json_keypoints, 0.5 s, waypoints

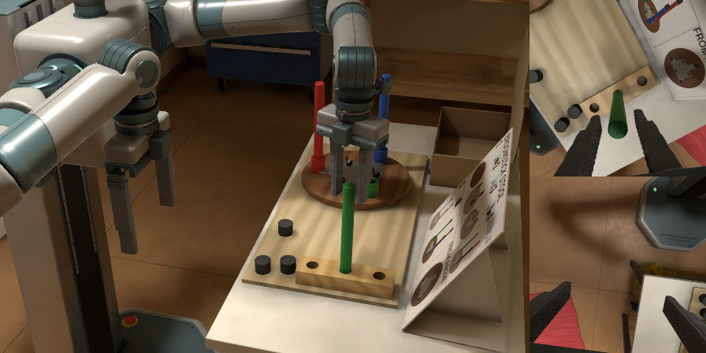R 331 -390 329, 0 1 -100, 2 100 1, 128. L 600 -71 234, 0 0 -100, 93 -38 0, 46. Base. Camera 776 -1236 944, -25 83 -50, 96 27 -2
{"right": {"points": [330.7, -390.6, 449.4, 329.2, -464.0, 329.0, 332.8, -316.0, 329.7]}, "left": {"points": [599.8, -71.4, 354.1, 630.1, -83.7, 234.1, 569.2, -58.9, 234.1]}, "base": [0.0, 0.0, 0.000]}

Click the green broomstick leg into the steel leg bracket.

{"right": {"points": [330.7, -390.6, 449.5, 329.2, -464.0, 329.2, 332.8, -316.1, 329.9]}, "left": {"points": [599.2, -71.3, 329.3, 629.6, -83.7, 209.3, 568.7, -58.8, 209.3]}}
